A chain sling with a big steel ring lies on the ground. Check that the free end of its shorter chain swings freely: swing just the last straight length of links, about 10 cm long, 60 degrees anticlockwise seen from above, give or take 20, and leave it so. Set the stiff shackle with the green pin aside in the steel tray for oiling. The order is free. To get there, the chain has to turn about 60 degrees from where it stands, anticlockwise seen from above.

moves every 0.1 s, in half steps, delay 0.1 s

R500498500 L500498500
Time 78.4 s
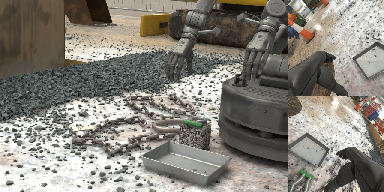C514 R540582656500600500445500416096t515488623i521606624m504606625r487607622l472604602e579494739 L591567601500600500555500584096t515512623i521394624m504394625r487393622l472396602e683525608

R501504501 L500504503e506506558
R503514503e509514497 L500514503e507510640
R503518503e514522495 L503520503e497500689
R500508497e513518496 Le478476682
R499496496e506508497 L504498496e475468621
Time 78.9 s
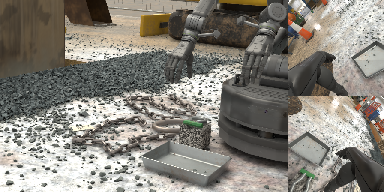C514 R540585657500600500445500416096t515488623i521606624m504606625r487607622l472604602e581496738 L591570601501600501555499583096t515512623i521394624m504394625r487393622l472396602e683526630

Le486478555
hold
L500500500
L500500500
hold
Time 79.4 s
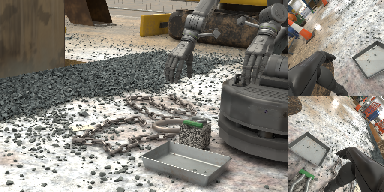C514 R540585656500600500445500416096t515488623i521606624m504606625r487607622l472604602e581497738 L591570601500600500555500584096t515512623i521394624m504394625r487393622l472396602e680522646

Rr500497501
Ri501500500m501500500r500476499l501488505
Ri502500500m502500500r501442481l505457504
Ri502500500r502441455l507438480
Rr503464450l505451456
Rl503479459
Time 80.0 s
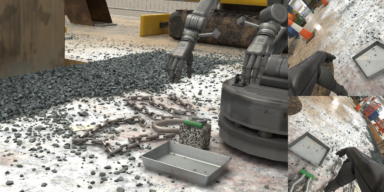C514 R540585656500600500445500416096t515488623i523605624m506606625r488550602l476559604e581497738 L591570601500600500555500584096t515512623i521394624m504394625r487393622l472396602e680522646

Rr501499489
Rl500501492
Rr500500498e493498501
Rr500500496l500501497e470490507
Re450484509
